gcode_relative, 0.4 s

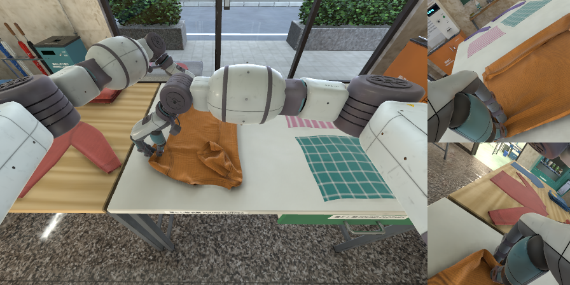R 606 207 822, 1 1 -100, 0 100 1, 4, tips 22 46 154, 30 70 155, 6 71 155. L 932 126 822, 0 -1 -100, 1 100 -1, 0, tips 21 -47 154, 30 -68 155, 6 -67 155. Base. Head 0 48. Camera 243 0 1275, 67 0 -74, 0 -100 0

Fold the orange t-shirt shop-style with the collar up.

T1 G91 G1 X-0.8 Y-2.4 Z0.3 A0.0 B0.0 C0.0 S0.0
T1 M100 (thumb) -0.1 5.6 0.0
T1 M100 (index) 0.1 -7.3 -0.2
T1 M100 (middle) 0.0 -6.2 0.4
T2 G91 G1 X0.2 Y-1.0 Z-0.5 A0.0 B0.0 C0.0 S0.0
T2 M100 (thumb) 1.1 -13.0 -4.1
T2 M100 (index) -0.8 8.4 -2.4
T2 M100 (middle) -0.1 3.9 -1.6
